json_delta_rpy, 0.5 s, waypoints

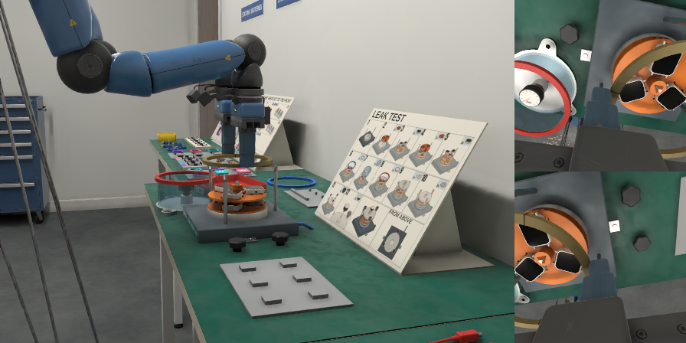R 499 -162 165, -1 -2 -100, -4 -100 2, 0. L 506 12 164, 0 2 -100, -4 -100 -2, 0. Base. Camera 174 -1214 342, 31 93 -18, 95 -31 1

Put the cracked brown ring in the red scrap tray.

{"right": {"position": {"x": 0.7, "y": 4.9, "z": 0.7}, "rotation": {"roll": 1.0, "pitch": -0.1, "yaw": 0.2}}, "left": {"position": {"x": 0.4, "y": -4.6, "z": 2.0}, "rotation": {"roll": -1.0, "pitch": 0.0, "yaw": -0.2}}, "base": {"forward": 9.2, "left": 6.9, "turn_left": 1.2}}
